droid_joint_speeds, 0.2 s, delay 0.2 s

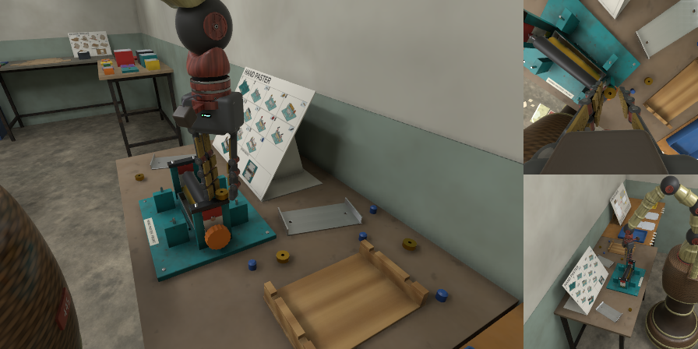R joints -12 8 40 104 0 28 -38, 482 96 139, 0 0 -100, 76 -65 0, 32. Torso joints 272. Base. Camera 388 -384 433, 30 82 -49, 93 -36 -3

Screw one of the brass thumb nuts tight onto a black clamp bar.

[0.00, 0.00, -0.01, 0.00, -0.01, 0.02, -1.01, 0.76, 0.000, 0.000, 0.000, 0.00]
